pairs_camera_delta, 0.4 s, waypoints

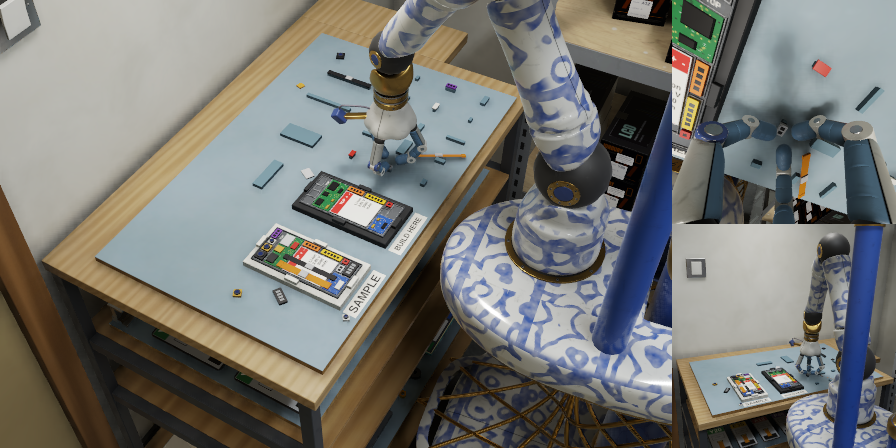R 98 -112 1577, 3 67 74, 52 -64 56, 20, tips 0 -18 132, 16 9 132, -16 9 132. Base. Camera 1120, -3 -67 -74

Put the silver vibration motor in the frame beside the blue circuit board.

position x=+0 y=+4 z=+5 rotation rx=+0.0 ry=+0.0 rz=+0.1 grip=-9 thumb thumb_x=+0 thumb_y=+4 thumb_z=+0 index index_x=-4 index_y=-2 index_z=+1 middle middle_x=+4 middle_y=-2 middle_z=+1 | base forward=+0 left=+0 turn_left=+0.0
